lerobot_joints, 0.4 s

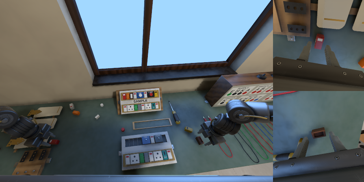R joints 84 66 -123 126 -59 -23 43, 323 -408 60, 0 0 -100, -98 -18 0, 60. L joints 86 82 -123 113 -56 -14 26, 311 523 56, 0 0 -100, 100 -3 0, 39. Torso joints 791. Base. Head 0 48. Camera 129 0 705, 67 0 -74, 0 -100 0
{"right_j1.pos": 84.4, "right_j2.pos": 66.4, "right_j3.pos": -122.9, "right_j4.pos": 125.5, "right_j5.pos": -58.6, "right_j6.pos": -23.0, "right_j7.pos": 43.1, "right_grip.pos": 54, "left_j1.pos": 85.8, "left_j2.pos": 81.5, "left_j3.pos": -122.6, "left_j4.pos": 113.1, "left_j5.pos": -55.6, "left_j6.pos": -14.1, "left_j7.pos": 25.8, "left_grip.pos": 35, "t1.pos": 791.0, "forward.pos": 0.0, "left.pos": 0.0, "turn_left.pos": 0.0, "pan.pos": 0.1, "tilt.pos": 48.0}

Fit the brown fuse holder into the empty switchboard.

{"right_j1.pos": 84.4, "right_j2.pos": 66.4, "right_j3.pos": -122.9, "right_j4.pos": 125.5, "right_j5.pos": -58.6, "right_j6.pos": -23.1, "right_j7.pos": 43.0, "right_grip.pos": 54, "left_j1.pos": 81.7, "left_j2.pos": 79.3, "left_j3.pos": -123.7, "left_j4.pos": 110.0, "left_j5.pos": -50.2, "left_j6.pos": -14.7, "left_j7.pos": 24.8, "left_grip.pos": 35, "t1.pos": 791.1, "forward.pos": -0.2, "left.pos": 0.0, "turn_left.pos": 0.0, "pan.pos": 0.0, "tilt.pos": 48.0}
